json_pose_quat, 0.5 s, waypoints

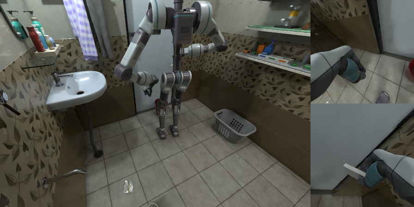R 484 -232 824, 18 -12 -98, 97 -15 20, 13, tips 22 41 153, 30 76 154, 6 72 155. L 175 225 563, -4 -20 -98, -44 -88 20, 0, tips 20 -47 153, 27 -63 155, 9 -54 86. Base. Camera -1151 478 1417, 78 -20 -59, -24 -97 1
{"right": {"position": [0.484, -0.232, 0.824], "rotation": [0.107, 0.759, 0.642, 0.031], "gripper": 0.013, "thumb": [0.022, 0.041, 0.153], "index": [0.030, 0.076, 0.154], "middle": [0.006, 0.072, 0.155]}, "left": {"position": [0.175, 0.225, 0.563], "rotation": [0.102, 0.969, -0.224, 0.005], "gripper": 0.000, "thumb": [0.020, -0.047, 0.153], "index": [0.027, -0.063, 0.155], "middle": [0.009, -0.054, 0.086]}, "base": [0.000, 0.000, 0.000]}

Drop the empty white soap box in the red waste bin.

{"right": {"rotation": [0.107, 0.759, 0.642, 0.030], "gripper": 0.001, "thumb": [0.022, 0.046, 0.152], "index": [0.030, 0.073, 0.153], "middle": [0.006, 0.069, 0.154]}, "left": {"position": [0.028, 0.337, 0.548], "rotation": [0.072, 0.972, -0.157, -0.157], "thumb": [0.020, -0.051, 0.152], "index": [0.027, -0.067, 0.155]}}
